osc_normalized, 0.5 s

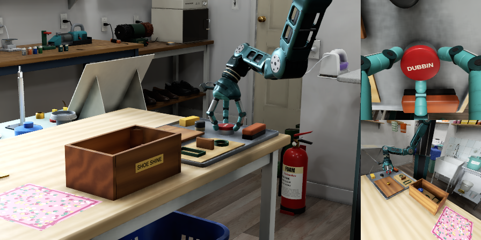R 318 -331 32, 0 0 -100, -85 -52 0, 55, tips 0 -37 153, 31 18 153, -31 18 153. Base. Camera 334 1629 512, 7 -97 -23, -100 -7 1

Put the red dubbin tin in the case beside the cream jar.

[0.000, 0.000, 0.033, 0.000, 0.000, 0.000, 0.49, 0.000, 0.062, -0.022, -0.082, -0.044, -0.033, 0.079, -0.045, -0.033, 0.000, 0.000, 0.000]
